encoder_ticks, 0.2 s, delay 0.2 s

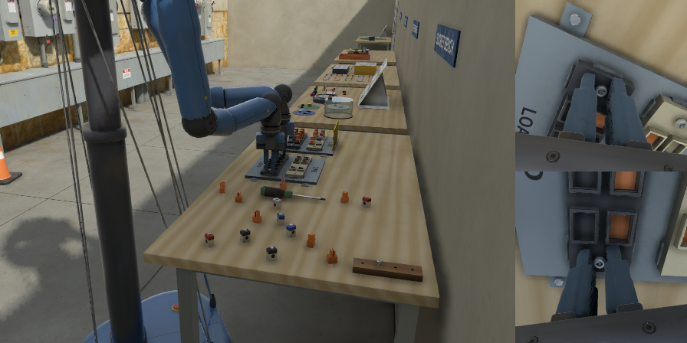R joints -30 4 93 0 -96 140, 411 -28 37, 0 0 -100, 94 -35 0, 14. L joints -12 15 78 0 -93 -99, 517 127 36, 0 0 -100, 94 -35 0, 14. Torso joints 818. Base. Camera -138 -1402 564, 32 88 -34, 94 -34 0
1712,2089,3102,2049,956,3642,14,1916,2214,2938,2047,991,923,14,818,0,0,2048

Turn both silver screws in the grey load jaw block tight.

1711,2089,3123,2049,936,3512,14,1917,2214,2960,2047,969,1054,14,818,0,0,2048
